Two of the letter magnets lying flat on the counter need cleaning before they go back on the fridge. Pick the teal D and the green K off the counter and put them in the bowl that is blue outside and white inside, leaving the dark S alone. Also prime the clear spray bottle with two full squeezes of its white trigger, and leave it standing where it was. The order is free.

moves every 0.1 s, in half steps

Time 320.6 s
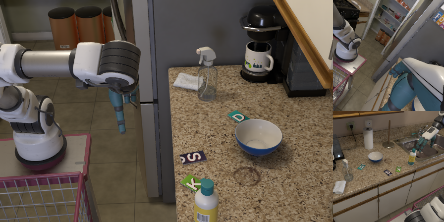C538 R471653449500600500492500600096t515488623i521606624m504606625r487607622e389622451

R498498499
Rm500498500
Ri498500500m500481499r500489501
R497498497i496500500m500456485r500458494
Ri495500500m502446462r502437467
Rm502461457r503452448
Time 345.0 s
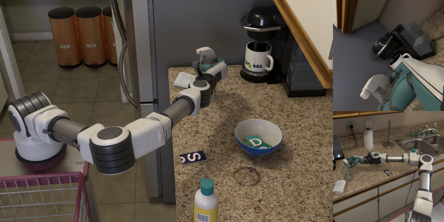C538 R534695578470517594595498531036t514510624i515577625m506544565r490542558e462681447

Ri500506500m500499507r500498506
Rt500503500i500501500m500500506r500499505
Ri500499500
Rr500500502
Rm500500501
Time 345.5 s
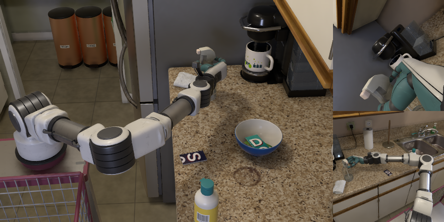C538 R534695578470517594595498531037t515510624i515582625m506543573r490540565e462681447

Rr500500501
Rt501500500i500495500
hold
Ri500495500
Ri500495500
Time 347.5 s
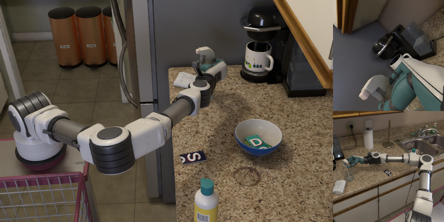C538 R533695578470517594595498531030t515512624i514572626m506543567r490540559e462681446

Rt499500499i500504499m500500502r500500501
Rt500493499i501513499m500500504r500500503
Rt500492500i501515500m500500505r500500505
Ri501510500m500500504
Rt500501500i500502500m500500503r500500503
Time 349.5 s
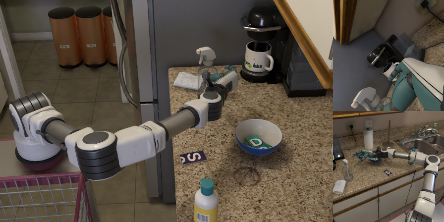C538 R540691556470517594595498531043t515507624i515586625m506543574r490540566e455679440

hold
hold
hold
hold
hold
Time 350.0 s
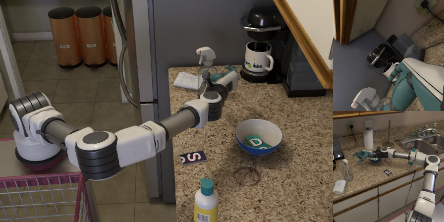C538 R540691556470517594595498531043t515507624i515586625m506543574r490540566e455679440

done
